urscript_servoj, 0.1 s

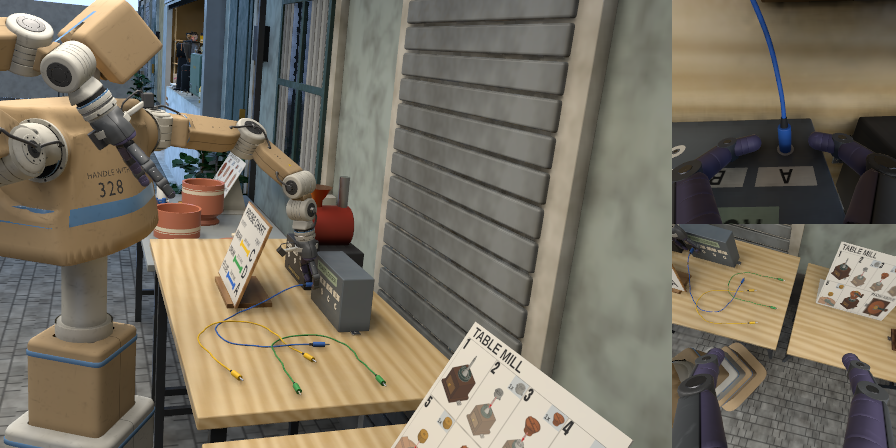R joints 21 125 27 143 -44 35 -134, 289 -259 468, 48 35 -81, 67 -74 7, 126, tips 0 -74 146, 0 74 147. L joints 86 58 -121 76 -48 -3 51, 419 521 55, 18 10 -98, -51 86 -1, 46, tips 0 32 131, 0 -30 131. Torso joints 637. Base. Camera 806 -1354 710, -17 96 -23, 98 19 9
servoj([0.3582, 2.1795, 0.4796, 2.4892, -0.7734, 0.6191, -2.3377]) # right
rq_move(0) # right
set_thumb([0.000, -0.074, 0.146]) # right
set_index([0.000, 0.074, 0.147]) # right
servoj([1.5066, 1.0092, -2.1163, 1.3268, -0.8371, -0.0581, 0.8930]) # left
rq_move(162) # left
set_thumb([0.000, 0.032, 0.131]) # left
set_index([0.000, -0.030, 0.131]) # left
set_torso([0.637])
set_base([0.000, 0.000, 0.0000])

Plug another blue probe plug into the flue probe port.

servoj([1.5411, 1.0279, -2.1075, 1.3726, -0.8820, -0.0702, 0.9064]) # left
rq_move(163) # left
set_index([0.000, -0.031, 0.131]) # left
set_base([0.000, 0.000, -0.0001])
